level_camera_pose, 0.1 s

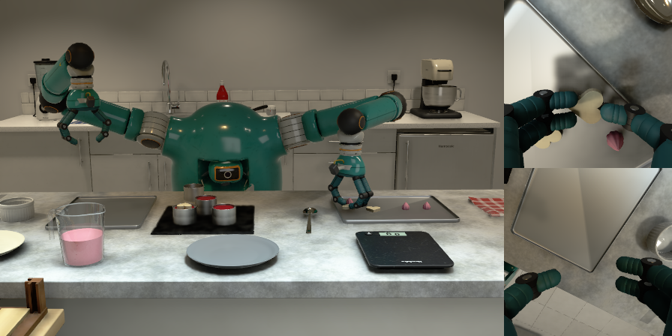R -464 258 1612, 0 100 -1, -83 0 -56, 55, tips 0 -36 135, 12 36 135, -12 36 135. L 259 435 1542, 0 100 0, -67 0 74, 21, tips 0 21 129, 12 -18 130, -12 -18 130. Base. Camera 448, 0 21 98, 100 1 0
R384564653500600499417500444055t500500500i500500500m500500500 L565609636500600500433500574021t500500500i500500500m500500500 B500500500

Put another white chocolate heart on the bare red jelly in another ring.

R384564653501600499417500444055 L563602635500600499429500570018t500498499i500501499m500501499
